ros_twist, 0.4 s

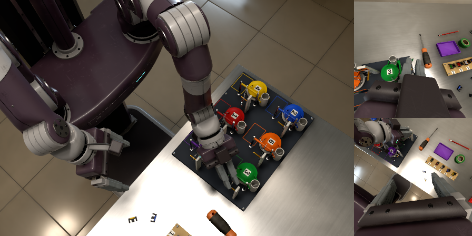R 325 -159 301, 33 28 -90, 69 -73 3, 94. L 520 17 112, 73 -28 -63, -36 -93 0, 14. Base. Camera 616 -226 1121, -30 27 -92, 76 65 -6

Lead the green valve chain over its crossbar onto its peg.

right_twist: {linear: {x: 0.000, y: 0.000, z: 0.000}, angular: {x: 0.00, y: 0.00, z: 0.00}}
right_gripper: {position: 0.094}
left_twist: {linear: {x: -0.048, y: -0.004, z: 0.054}, angular: {x: 0.14, y: 0.35, z: -0.04}}
left_gripper: {position: 0.025}
cmd_vel: {linear: {x: 0.000, y: 0.000}, angular: {z: 0.000}}
